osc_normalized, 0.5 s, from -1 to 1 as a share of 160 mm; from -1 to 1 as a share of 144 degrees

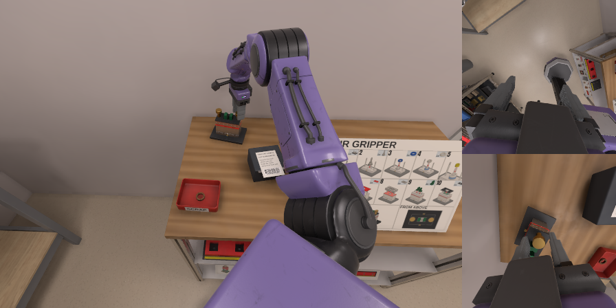R 510 -601 133, 0 0 -100, -86 51 0, 42. L 403 427 509, 0 0 -100, 0 -100 0, 94. Base. Head -50 49. Camera 100 -60 671, 41 -50 -76, -77 -64 0

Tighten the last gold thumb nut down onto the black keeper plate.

[0.003, 0.000, -0.002, 0.000, 0.000, 0.445, 0.12, 0.000, 0.000, 0.000, 0.000, 0.000, 0.000, -1.00, 0.000, 0.000, 0.000, 0.000, 0.000]
